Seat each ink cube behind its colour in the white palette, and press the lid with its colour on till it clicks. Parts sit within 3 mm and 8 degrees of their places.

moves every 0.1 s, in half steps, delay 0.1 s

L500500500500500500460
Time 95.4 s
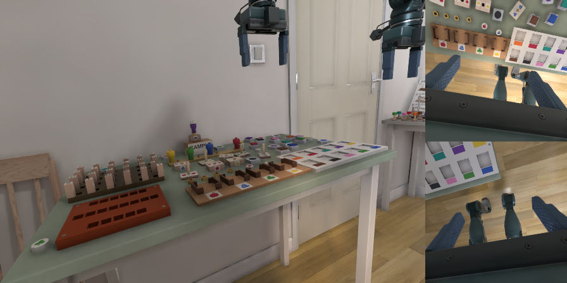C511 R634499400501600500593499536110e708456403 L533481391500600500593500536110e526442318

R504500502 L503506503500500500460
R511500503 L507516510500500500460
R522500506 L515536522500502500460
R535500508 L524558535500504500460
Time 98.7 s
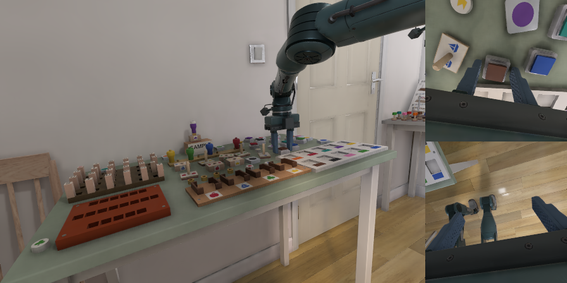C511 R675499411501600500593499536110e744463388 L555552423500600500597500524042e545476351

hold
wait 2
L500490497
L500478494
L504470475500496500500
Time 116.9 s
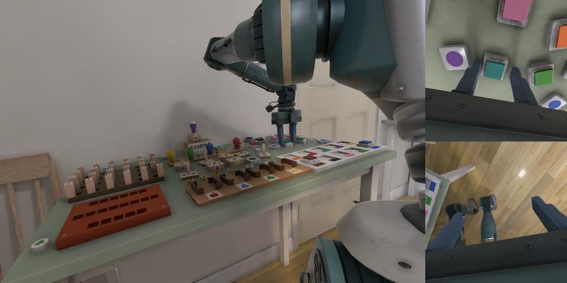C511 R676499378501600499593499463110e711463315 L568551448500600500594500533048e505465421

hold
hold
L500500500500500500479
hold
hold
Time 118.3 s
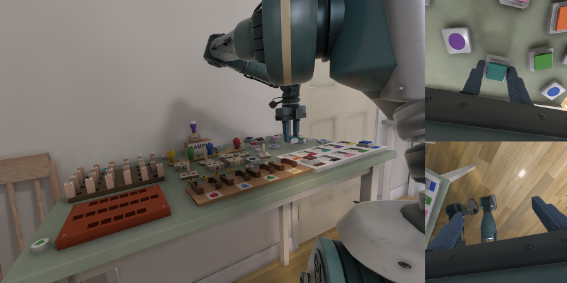C511 R676499378501600499593499463110e711463315 L571546442500600500594500535036e505463421

L545492420500496500500
L543498422500494500500
L536502433
L529506449
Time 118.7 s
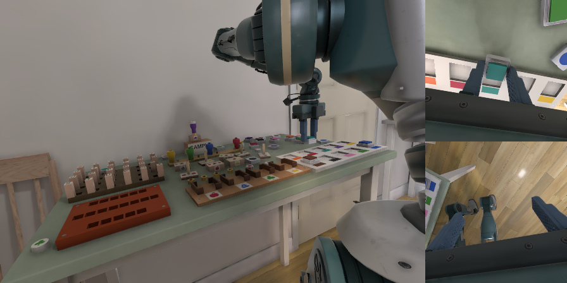C511 R676499378501600499593499463110e711463315 L581545425499600501592500539036e512459422

L518510467499498499500
L511512482
hold
hold
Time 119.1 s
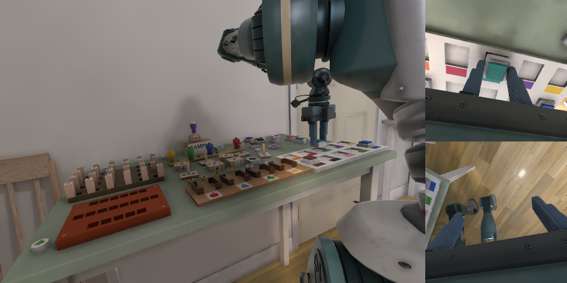C511 R676499378501600499593499463110e711463315 L584547418500600500592500540036e517460423

L500500500
hold
L500502500
L499506499
L497510497
L500512497
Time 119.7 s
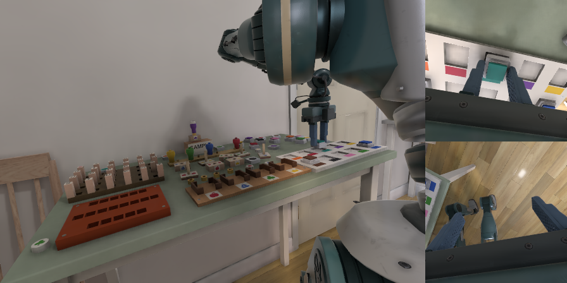C511 R676499378501600499593499463110e711463315 L584547418500600500592500540036e517460423

L500512500
L500512500
L500510500
L500506500
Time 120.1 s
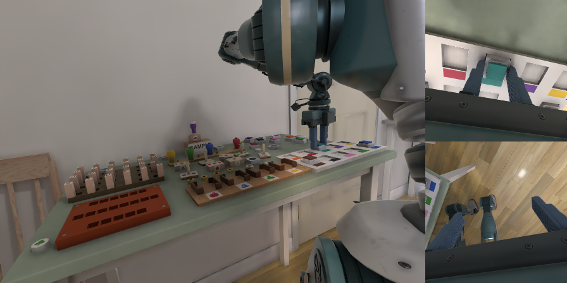C511 R676499378501600499593499463110e711463315 L584550418500600500592500539036e517461423

hold
hold
L500502500500500500512
hold
hold
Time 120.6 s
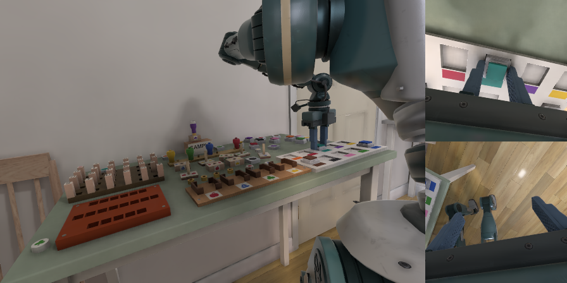C511 R676499378501600499593499463110e711463315 L584551418500600500592500540038e518462423

hold
L500494500
L500482500
L500470508500498500500
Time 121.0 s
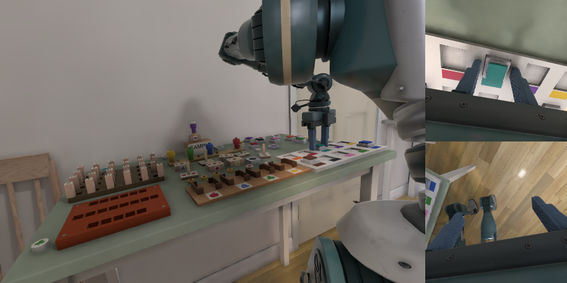C511 R676499378501600499593499463110e711463315 L584550418500600500592500540048e518462423

L502462526500492500500
L502466552500484500500
L503478582500476500500e499494499
L503490601500470500500e510502502
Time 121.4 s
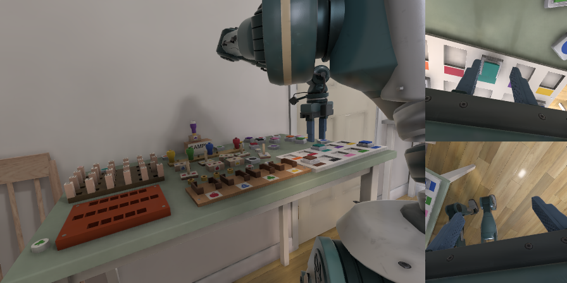C511 R676499378501600499593499463110e711463315 L584543424500600500589500545048e516459422

L503498606500468500500e518510505
L503502598500470500500
L504506584500474500500
L503512562501482499500
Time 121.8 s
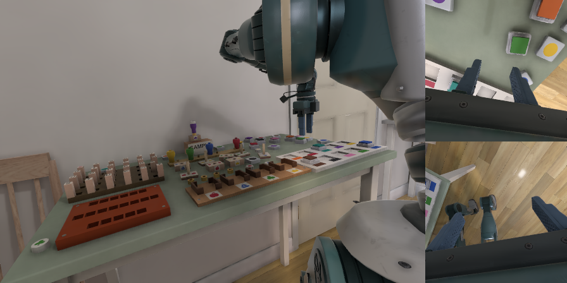C511 R676499378501600499593499463110e711463315 L585542446500600499577500564048e519461423

L501514537503490500500
L499510517
L500506506
L501502501500500500500
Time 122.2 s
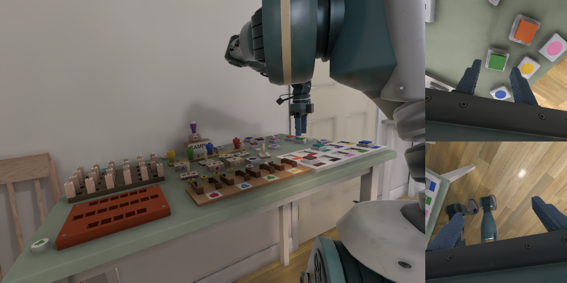C511 R676499378501600499593499463110e711463315 L585545455500600500570500571048e523464424

hold
hold
L500512500
L499522501
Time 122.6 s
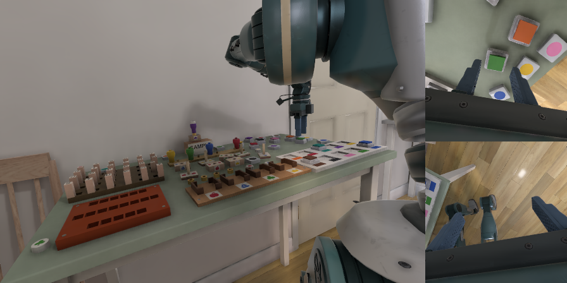C511 R676499378501600499593499463110e711463315 L585545455500600500570500571048e523464424

L499528501
L499526501
L499520501
L500510500
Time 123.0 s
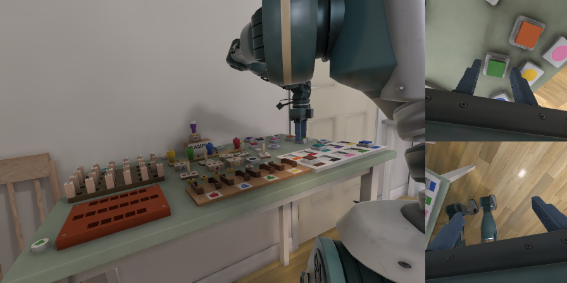C511 R676499378501600499593499463110e711463315 L585550455500600500570500571048e524467425

hold
L499502499
L500502500500500500479
hold
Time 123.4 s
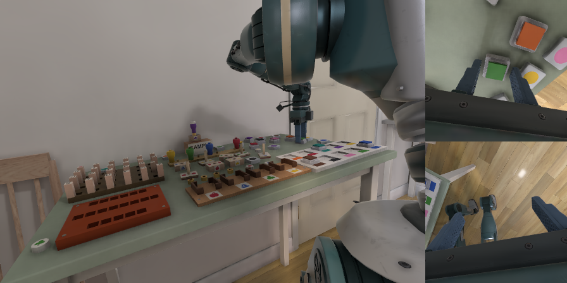C511 R676499378501600499593499463110e711463315 L585552455500600500570500571048e524468425

hold
hold
hold
hold
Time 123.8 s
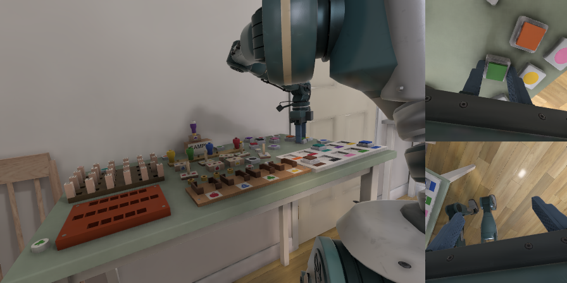C511 R676499378501600499593499463110e711463315 L585552455500600500570500571036e524468425

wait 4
L497500500
hold
hold
hold
L501490499
